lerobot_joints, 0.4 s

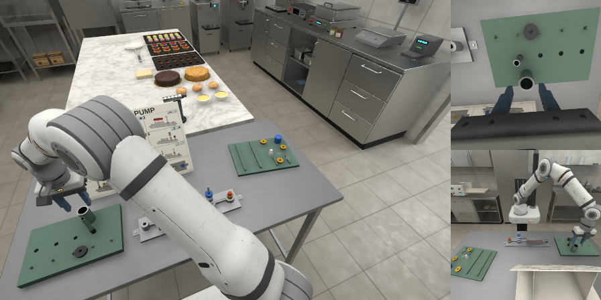R joints -41 43 82 0 56 41, 532 412 116, 0 0 -100, 0 100 0, 48. Torso joints 578. Base. Camera 1 120 715, 68 -27 -68, -37 -93 0
{"j1.pos": -41.2, "j2.pos": 42.6, "j3.pos": 81.6, "j4.pos": -0.2, "j5.pos": 55.7, "j6.pos": 41.4, "grip.pos": 44, "t1.pos": 578.0, "forward.pos": 0.0, "left.pos": 0.0, "turn_left.pos": 0.0}

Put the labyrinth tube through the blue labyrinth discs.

{"j1.pos": -41.1, "j2.pos": 43.3, "j3.pos": 81.9, "j4.pos": -0.1, "j5.pos": 54.6, "j6.pos": 41.3, "grip.pos": 44, "t1.pos": 578.0, "forward.pos": 0.0, "left.pos": 0.0, "turn_left.pos": 0.0}
